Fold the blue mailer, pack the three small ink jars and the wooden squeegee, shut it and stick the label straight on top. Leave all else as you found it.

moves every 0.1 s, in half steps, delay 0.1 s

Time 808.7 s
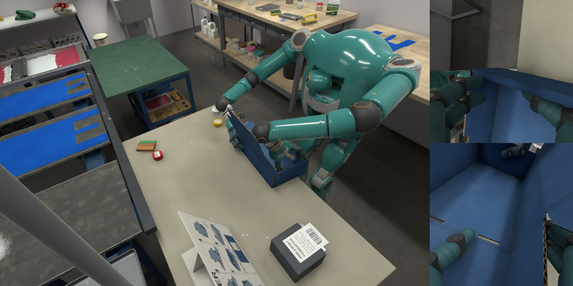C544 R518697447543546423429465439068t500457646i512542647m488543647e535675554 L559685404558581506428555457041t500532645i512472645m488475644e596618388

Ri500492500 L498502484487516496500t500509501i500498501m500494502e484482518
Rt500485499 L500502484489510495500t500511501i500497501m500495501e489486511
Lt500511501i500491501m500490501e498492502
Ri500492499 Lt500504501m500492501
Lt500512502i500488501m500488501
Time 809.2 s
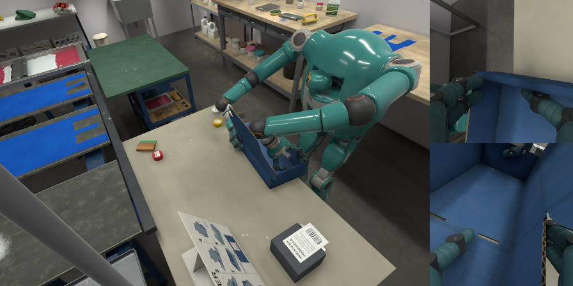C544 R518697447543546423429465439069t500456645i512543647m488543647e535675554 L559685403560580496425554462050t500534644i512467646m488467646e593615392

Rt500486499 Lt500514501
Lt500516501
Lt500516501
L498502498500500500500t500516501
Rt500487499 Lt500516500
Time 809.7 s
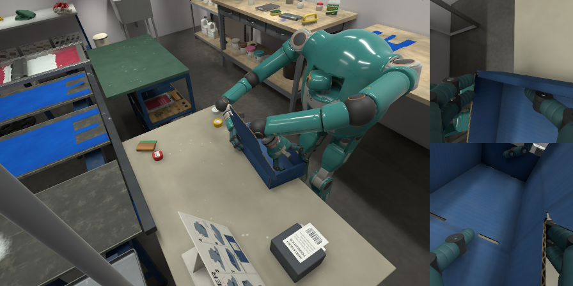C544 R518697447543546423429465439069t500456645i512543646m488543647e535675554 L559685404560580495425554462066t500541646i512458647m488458647e593615392

Lt500510499
hold
Lt500503499
Rt500488500 L497502492t500501500
L498502486496496500500t500499500
L498502484494494501500t500499500
Ri500492500 L500502484494496499500t500498500
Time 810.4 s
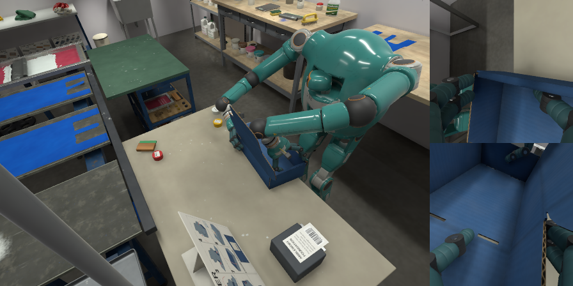C544 R518697447543546423428465439070t500456645i512543646m488543647e535675555 L559685404560580496425554463075t500550645i512458647m488458647e593615392

Rt500488500 Lt500498500
Lt500497500
Rt500489500 Lt500496500
Ri500491500 L502502486494494501500t500495500
L500506486494494503500t500495500
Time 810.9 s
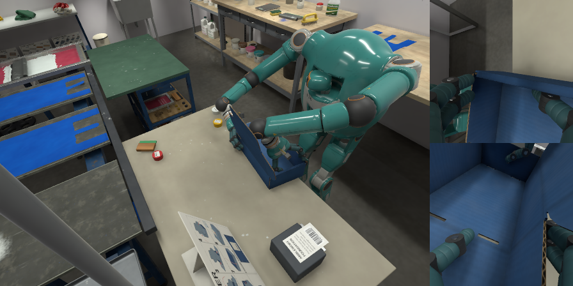C544 R518697447543546423428465439069t500457645i512543646m488543647e535675555 L558685403559581496424554463073t500548645i512458647m488458647e593615391

L500510486493494505500t500495500
L502512486493494505500t500495500
L504514485493494505500
L504516485495494505500
Rt500489501 L504518485494494503500
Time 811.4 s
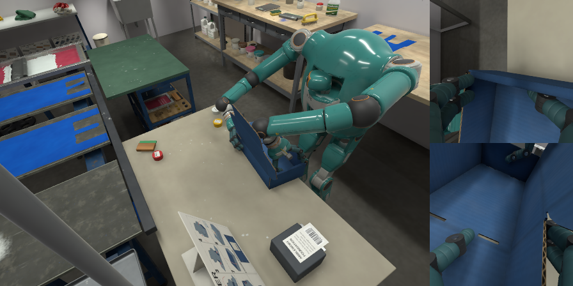C544 R518697447543546423428465439069t500457645i512543647m488543647e535675555 L558687403554584494421548461067t500542645i512457647m488458647e595614390

L504518487494494503500t500501501
L506518487494494503500t500503501
Rt500489500 L506516485t500505501
Lt500506501i500503500
Ri500490500 L506514485t500507501i500504500
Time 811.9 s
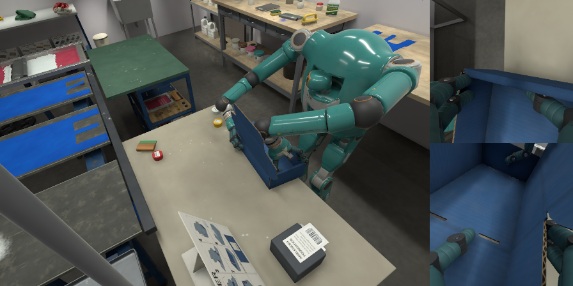C544 R518697447543546423429465439069t500457646i512544647m488543647e535675554 L557688403551586494420544459066t500539645i512454646m488458647e596614389

Lt500508501
L503508490t500515501i500499501m500494500
Rt500489499 L496498497t500525500i500489502m500485500
Ri500489499 L488488503498498500500t500537497i500479501m500478500
L485480510500498502500t500542491i500468498m500470499
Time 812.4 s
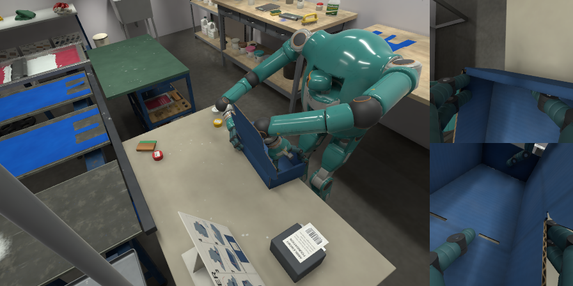C544 R518697447543546423429465439069t500457645i512544647m488543647e535675555 L557688403551586494421545458085t500553647i512450647m488452647e595614389

L488472516501498508500t500525494i500476498m500471497e502474502
L492460519504500516500t500509498i500490499m500483497
L498458518505500522500t500495503m500498499
L504470518505500522500t500492505i500503501m500504501
L508480519507502521500t500492503
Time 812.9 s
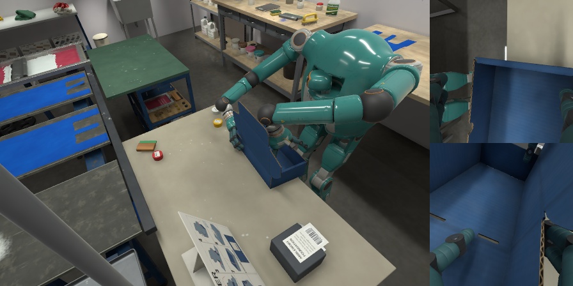C544 R518697447543547423429465439069t500457645i512542647m488543647e535675554 L556678408538593496415533459126t500580643i512425646m488424646e601606385

Ri500492499 L517492524507502525500t500495502
L524498529508500529500
L526500533510500529500
L526500531509500527500e553486469
Ri500493500 L522500528507502525500e545486476
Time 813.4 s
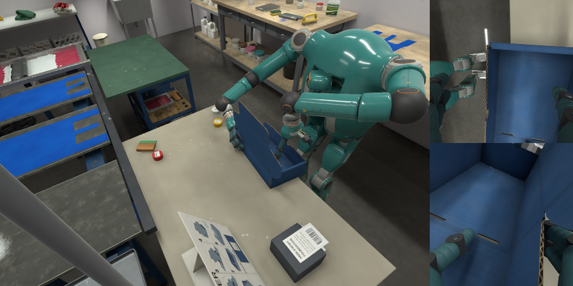C544 R518697447544547423429465439069t500457645i512542646m488543647e534675555 L562677417512599503409512461126t500575645i512425647m488425646e615601376

L512510519506502517500
Rt500490501 L503528508503500508500
L496546500
L492556499
Ri500493500 L492558497
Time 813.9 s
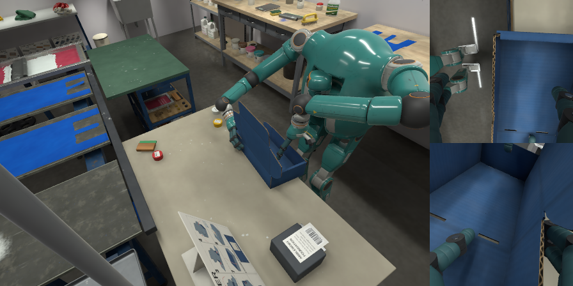C544 R518697447544547423429465438069t500457646i512542647m488543647e534675555 L563685419503600505408505462126t500575645i512425647m488425646e617605373

Rt500490500 L494554499
L496548499e490520501
Ri500494499 L498544498e492518503
L498534500e494516501
L496516500
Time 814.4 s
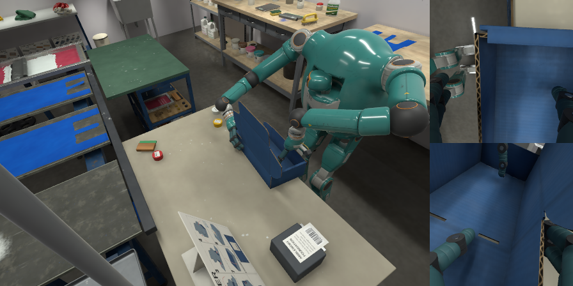C544 R518697447544547423430465438069t500457646i512542647m488543647e534675555 L563697419504600505408505462126t500575645i512425647m488425646e615611374

hold
L498500500
hold
L498504500
Ri500494500 L498510498
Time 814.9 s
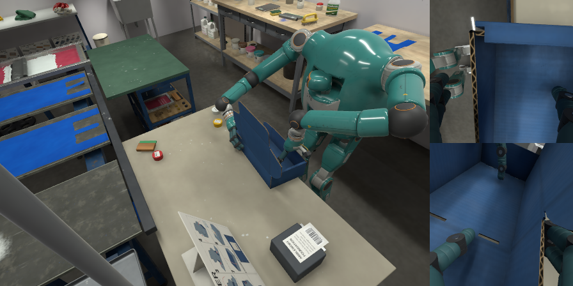C544 R518697447544547423430465438068t500457645i512542646m488543647e534675555 L563698419503600505408505462126t500575645i512425647m488425646e615612374

L498514500
L500516500
L502514500
Ri500495500 L504518500
L504522500
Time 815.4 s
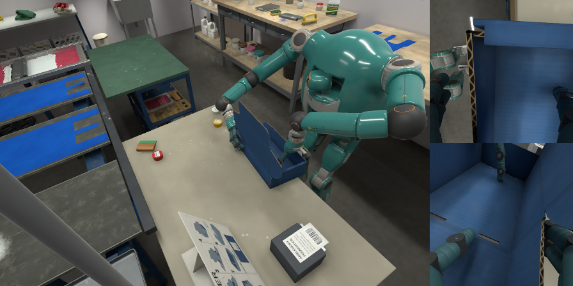C544 R519697447544547423430465438068t500457645i512543647m488543647e534675555 L563700419502600504408503462126t500577645i512425647m488425646e615613373

L504524500
L504526500t500496502
L504528498
Rt500489499i500494499 L502528498t500493503
Rt500488499 L502528498t500492504
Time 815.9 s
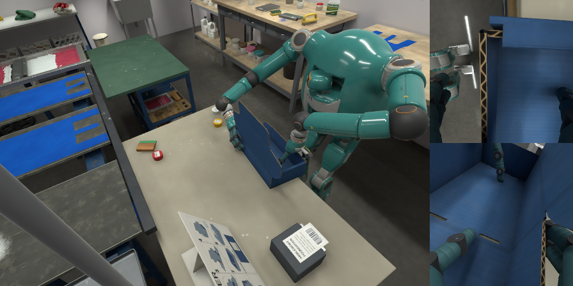C544 R519697448543547423430465438068t500458645i512544647m488543647e534675554 L564702419498600503408499462126t500580643i512425647m488425646e616613373

L502528498t500491504
L501528496t500490504
Ri500493500 Lt500489505
Rt500487500 Lt500488505
Lt500488505
R492526513t500479500i500500501m500507500 L502528498t500487505
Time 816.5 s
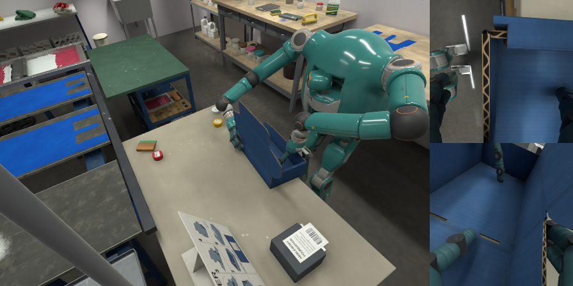C544 R519697447543547423429465439068t500458645i512544646m488543647e534675554 L564702419496600502408497462126t500579644i512425647m488425646e616614373

R487516522t500471498i500510501m500515500 L502532498t500486506
R479504539t500455494i500522501m500523500 Lt500486506
R469494554t500453489i500528499m500522500 Lt500485506
R462486563t500468491i500520499
R455472576t500484494i500511498m500510499 Lt500485506
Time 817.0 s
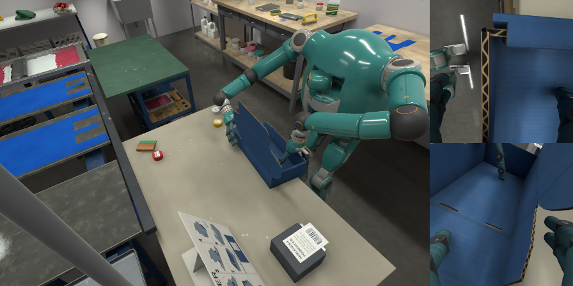C544 R513694458543549424430465438126t500414639i512570647m488569647e533672562 L563702419495600502408496461126t500578645i512425647m488425646e616614372

R459456576505496507500t500500501 L506534497t500484506
R479460561516490516500t500511507
R502468544527484523500t500514507i500501500
R516474534536480530500 Lt500485505
R524476531540478533500 L508536499t500484505
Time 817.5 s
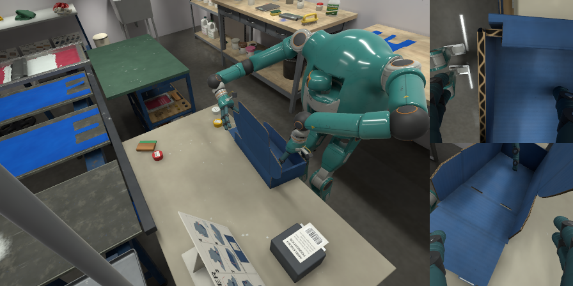C544 R510684475539569439444465424126t500423645i512575646m488574646e528659571 L563702419495600502408496462126t500576645i512425647m488425646e616613372

R524476531540476533500
R526476531540476533500
R526476531543476535500 L508536499
R526476529543476535500 Lt500484505
R528478529540476533500e479434474
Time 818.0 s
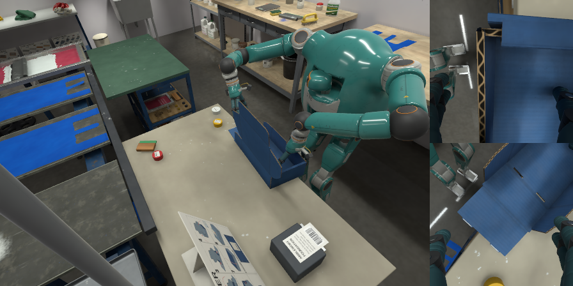C544 R518677485519596479473484405126t500424645i512574646m488574646e521643568 L563702419494600502408495461126t500576645i512425647m488425646e616613372

R528480527536474530500e479422478 Lt500483505
R525484521529468525500e484426482 Lt500483506
R524494515520458516500e490440487 L510538499
R521496507507450507500e498462496
R520502501502444500500e500490500 L508538499
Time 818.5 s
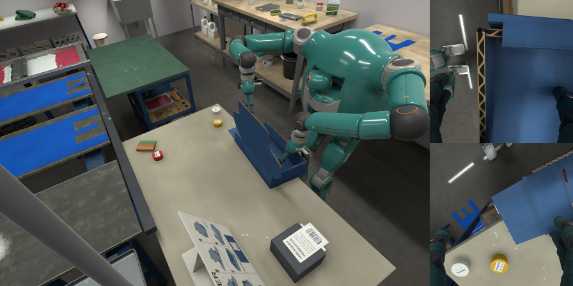C544 R525672492499600503510503401126t500425645i512574646m488574646e518625564 L563702419494600502408495462126t500576645i512425647m488425646e616613373

R520504499501442496500e500502498 Lt500482506
R520502499500440496500
R518502500500442496500
R518502500500442498500
R520504499500442498500 Lt500481506
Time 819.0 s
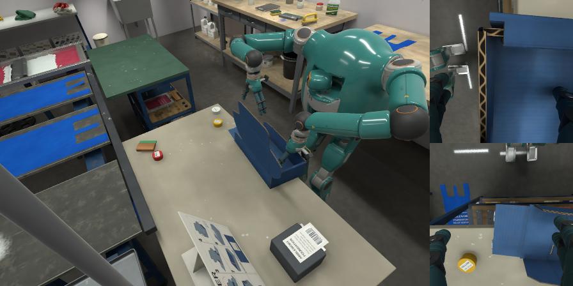C544 R531672492500600503562502422126t500425645i512574646m488574646e518626564 L563702419494600501408495461126t500576645i512425647m488425646e616613373

R520504499502442498500
R518502500502442498500
R520502499500442498500
R520502499500442496500 Lt500481506
R522504499500442496500
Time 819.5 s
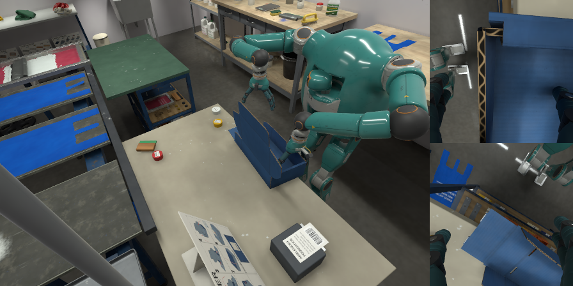C544 R538673493500600503594501467126t500425645i512574646m488574646e517627563 L563702419494600501408495461126t500576645i512425647m488425646e616613373

R526506497500442498500
R531510494500442498500 Lt500480506
R537516491500442498500
R541518491502442498500
R543518491502442498500e494508470
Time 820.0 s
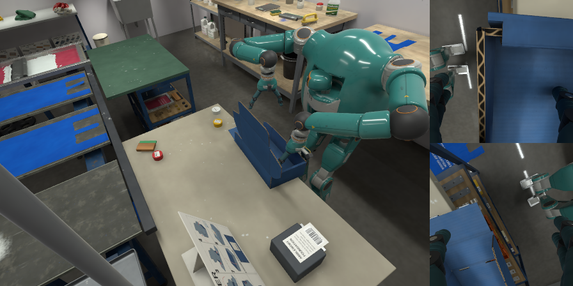C544 R548675492500600503597499523126t500425645i512574646m488574646e517630558 L563702419493600501408495461126t500575645i512425647m488425646e616613373

R543518491500442498500e495488472
R543518489500442496500e494488470
R539516491500446496500
R535514492500452498500
R523510493500464498500
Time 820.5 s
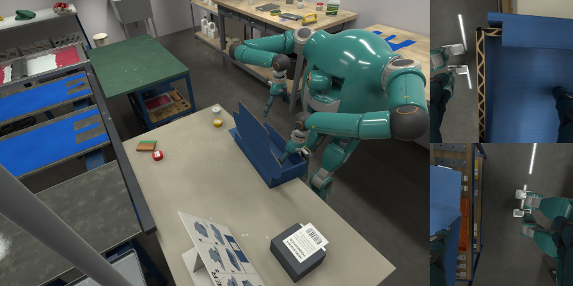C544 R561679491500600503572498569126t500425645i512574646m488574646e516630549 L563702419493600501408494461126t500575645i512425647m488425646e616613372

R509506495
R500504498 Lt500480506
R496502499
R496502499500500500500
R494516497 Lt500480507
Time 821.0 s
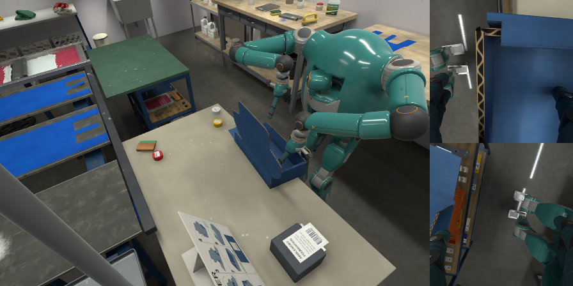C544 R562680490500600503567498574126t500425645i512574646m488574646e516631548 L563702419493600501408494461126t500575645i512425647m488425646e616613372

R487544494498500500500
R476556487496500499500
R459544479 Lt500480506
R446524469498502500500
R442510457
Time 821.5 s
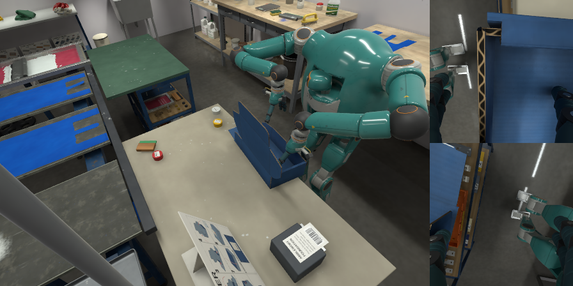C544 R555690486500600501567499574126t500425646i512574646m488574646e517637551 L563702419493600501408494461126t500575646i512425647m488425646e616613372

R449502446
R464500436
R481500430 Lt500481505
R499500428
R516502432
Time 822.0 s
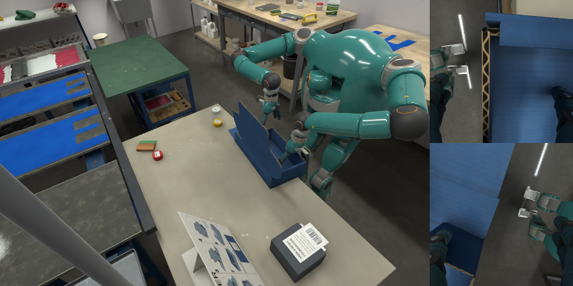C544 R548690469500600501568499574126t500426646i512574646m488574646e517637537 L562702419493600501408494461126t500575646i512425647m488425646e616613372

R535502439t500498499
R546504452
R552504465
R542504481
R519504492
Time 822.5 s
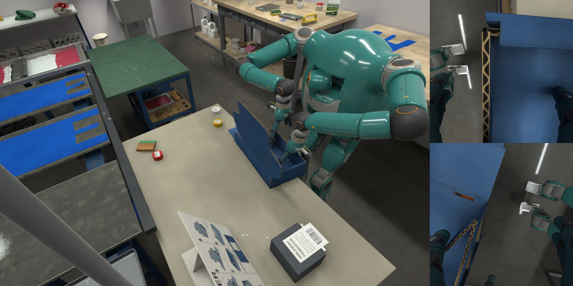C544 R560691458500600501568500574126t500424645i512574646m488574646e521639522 L563702419493600501408494461126t500575645i512425647m488425646e616613372

hold
R498502498t500501501
hold
R486494502
R465478508t500502501
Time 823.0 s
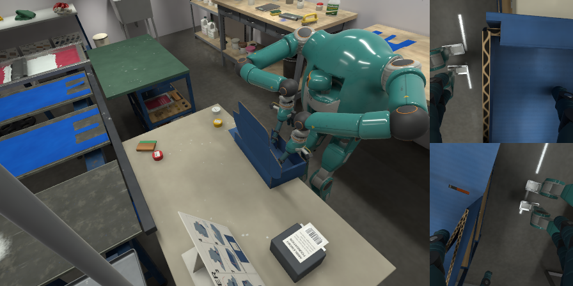C544 R560690458500600500567500574126t500424645i512574646m488574646e521638522 L563702419493600501408494461126t500575645i512425647m488425646e616613372

R448458521 Lt500481506
R448440533
R443444543
R428472549
R413500549500502500500
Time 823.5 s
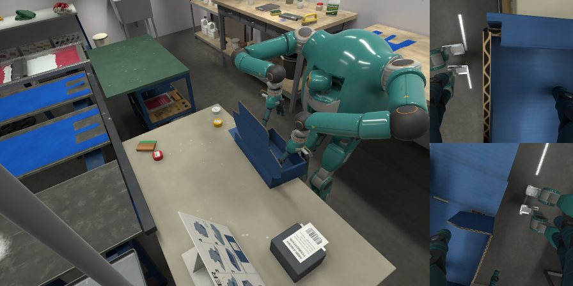C544 R545678468500600500567500574126t500425646i512574646m488574646e516630537 L563702419493600501408494461126t500575645i512425647m488425646e616613372

R409514546500504500500
R410526540500504500500
R413542531500504500500
R416550525502504500500
R421548514500504500500
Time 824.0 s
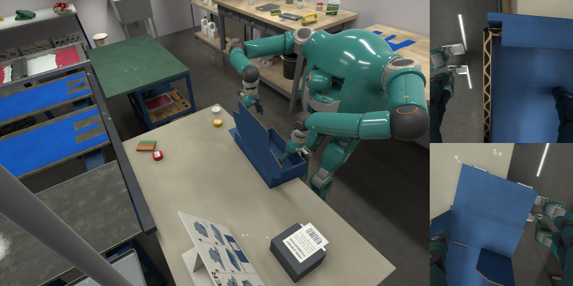C544 R523684478500600500570500572126t500425646i512574646m488574646e516631552 L563702419493600501408494461126t500575645i512425647m488425646e616613372

R434536502
R456524489
R481514474
R503506459
R515502458 Lt500481506
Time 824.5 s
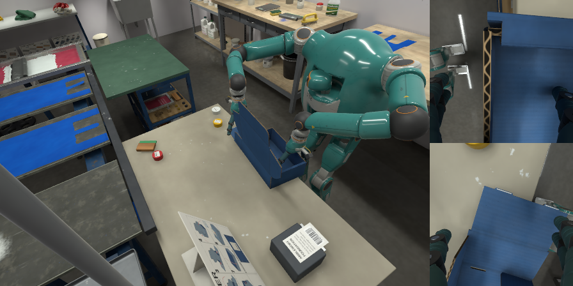C544 R513691474500600500571500571126t500425646i512574646m488574646e517635549 L563702419494600501408495461126t500575645i512425647m488425646e616613372

R516502468
R522502483
R538502497
R553502505
R561500500e500498498
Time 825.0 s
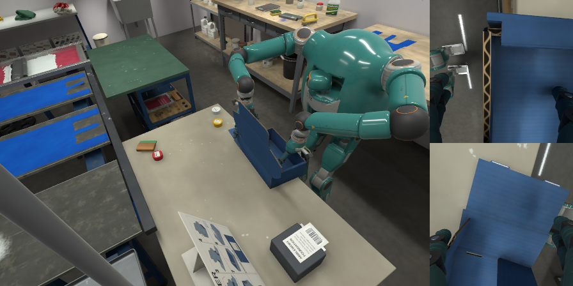C544 R523691471500600500571500570126t500425646i512574646m488574646e517636546 L563702419493600501408495461126t500575645i512425647m488425646e616613372

R563500488502498498500t500500499
R559502474502492498500
R548502462502486500500
R530502450500480500500
R511502442500478498500
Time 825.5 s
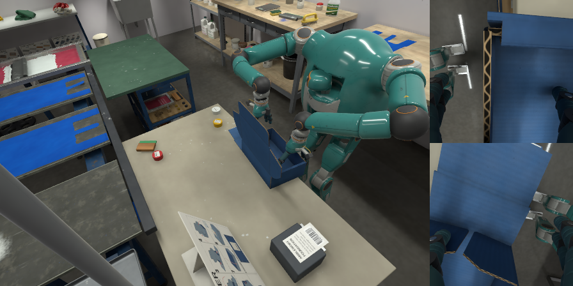C544 R537690464500600500564500577126t500425645i512574646m488574646e517637536 L563702419493600501408495461126t500575645i512425647m488425646e616613372

R492504437500478498500
R478504436500482500500t500500501
R468504441500490500500
R470504457t500499500
R481504478
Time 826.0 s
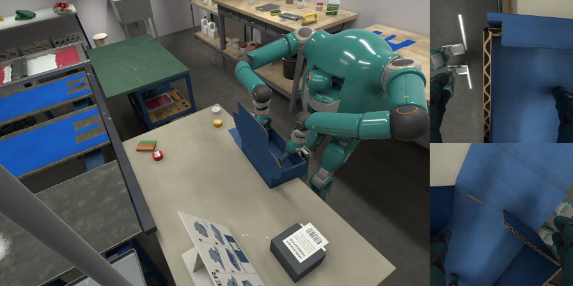C544 R534691450500600501554499584126t500426646i512574646m488574646e520636524 L563702419493600501408495461126t500575645i512425647m488425646e616613372

hold
Rt500498499m500499500
hold
hold
hold
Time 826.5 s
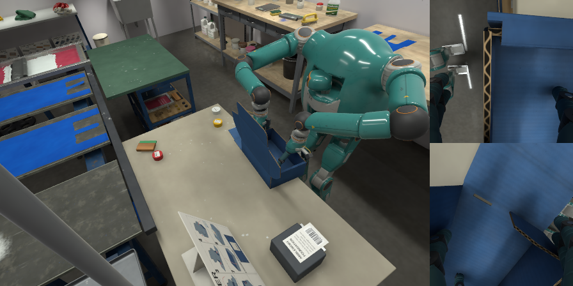C544 R532691448500600501554499584126t500426646i512574646m488574646e520636522 L563702419493600501408495461126t500575645i512425647m488425646e616613372

R496502497t500498499
R493502495
Rt500497499
R496504497
hold
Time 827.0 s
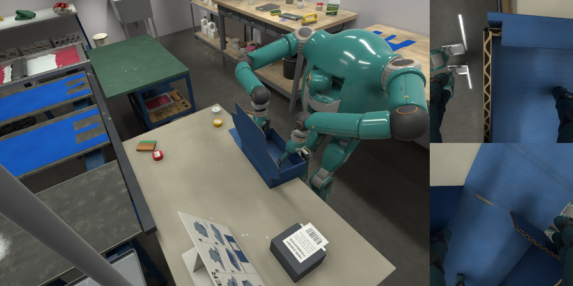C544 R532691448500600501554499584126t500426646i512574646m488574646e520636522 L563702419494600501408495461126t500575645i512425647m488425646e616613372

R498502500m500500501
R506490517500504500500
R519474538500508500500t500497499
R523454552500512500500m500499500
R521440558500518498500
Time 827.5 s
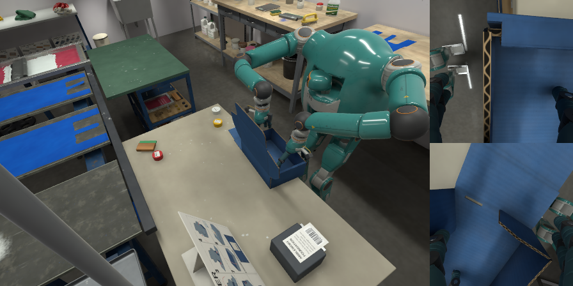C544 R536685456499600500558501581126t500423645i512574646m488574647e518633529 L563702419493600501408494461126t500575645i512425647m488425646e616613372

R514454563495528493500t500501500 Lt500482506
R508478565488536487500t500502501
R503496570484540484500t500502501
R501504574479544480500
R498514579475544481500t500501500
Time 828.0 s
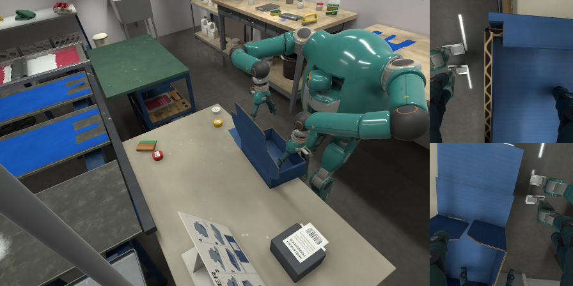C544 R539678475508599485582502557126t500424646i512574646m488574647e517634556 L563702419493600501408495461126t500576645i512425647m488425646e616613372

R494526581472540483500
R488538584468536486500
R487546586466534486500e586466669
R488550582466532488500e595440645
R489552570468530490500e588436610
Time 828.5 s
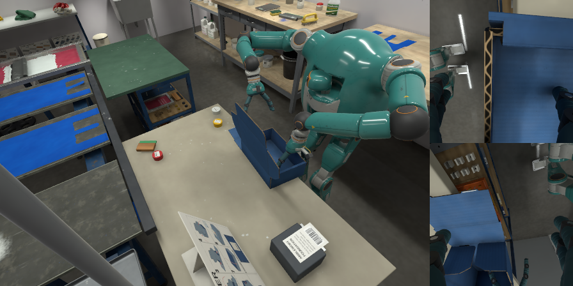C544 R537688498511587452597501524126t500425645i512574646m488574647e536629600 L563702419494600501408495461126t500576645i512425647m488425646e616613372

R491568539471522494500e558474561
R497586506475512495500 Lt500482506
R499584490479508497500
R499570490484506498500
R499542494490504499500
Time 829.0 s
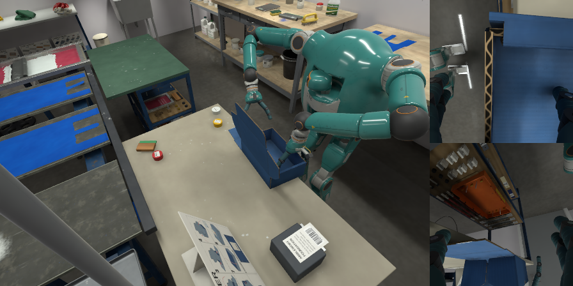C544 R537707501508574433599500511126t500425645i512574646m488574647e545634608 L563702419494600501408495461126t500576645i512425647m488425646e616613372

hold
hold
hold
hold
R505502473
R514500454
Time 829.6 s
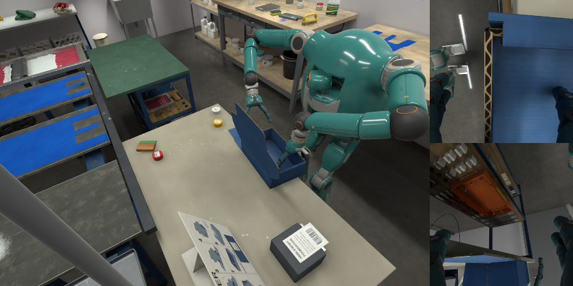C544 R538709501507573432599500510126t500425645i512574646m488574647e545638608 L563702419494600501408495461126t500576645i512425647m488425646e616613372

R511494460
R503482479500498500500
R499460490
R495440493500496498500
R495434489502492498500
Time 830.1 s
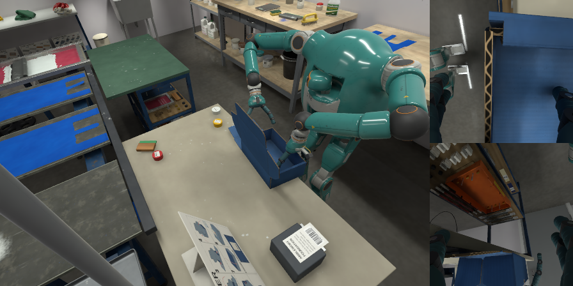C544 R540702494507572431599500511126t500424645i512574646m488574647e542637605 L563702419494600501408495461126t500576645i512425647m488425646e616613372

R492434483504490500500
R493434475506490501500
R492436467508490501500
R493440459512488502500t500501500
R494444450517488504500
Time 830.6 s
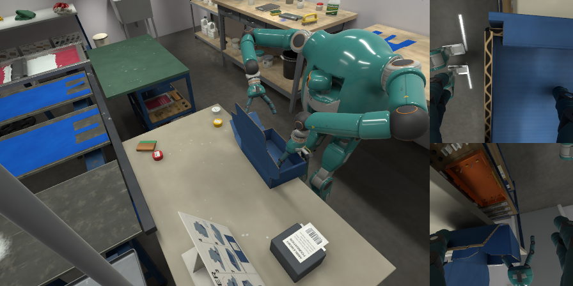C544 R539685489512576436598500519126t500425645i512574646m488574647e537631601 L563702419494600501408495461126t500576645i512425647m488425646e616613372

R497450444523488503500
R500456439527488505500t500499500
R506462435529490506500
R512468432529494506500
R515476430527496509500t500499500
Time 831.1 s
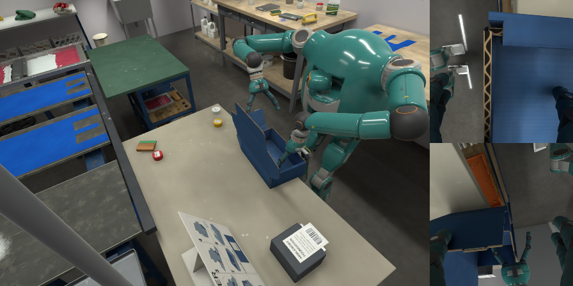C544 R540672475514588455596500529126t500425646i512574646m488574647e521633574 L563702419494600501408495461126t500576645i512425647m488425646e616613372

R517484429527498509500
R520490433527500507500
R519496439523500505500
R509500463513500504500
hold
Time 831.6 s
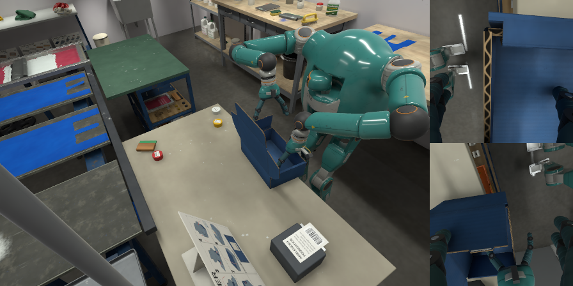C544 R546667457507598480595500531126t500425646i512574646m488574647e516626537 L563702419494600502408495462126t500576645i512425647m488425646e616613372

Lt500481506
hold
hold
R504516485512500502500
R511532474523500505500
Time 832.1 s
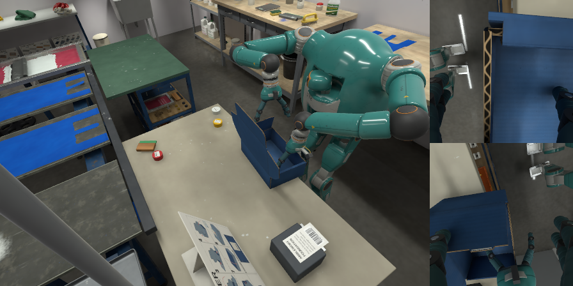C544 R546667457505598482595500530126t500425646i512574646m488574647e516626534 L563702419494600501408495461126t500576645i512425647m488425646e616613372

R511538472523498505500
R505538479521498503500
R505536477514500502500t500502500
R507534473508500501500t500503500
R507536473t500504501
